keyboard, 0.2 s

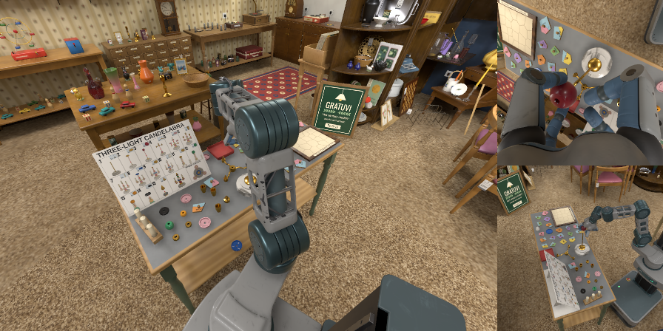R -3 507 688, 18 93 33, -93 27 -24, 45, tips 0 -43 158, 21 0 124, 0 21 124, -45 0 158. Base. Head -59 42. Camera 799, 0 68 74, 100 0 0

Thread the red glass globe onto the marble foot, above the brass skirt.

> f13 x15
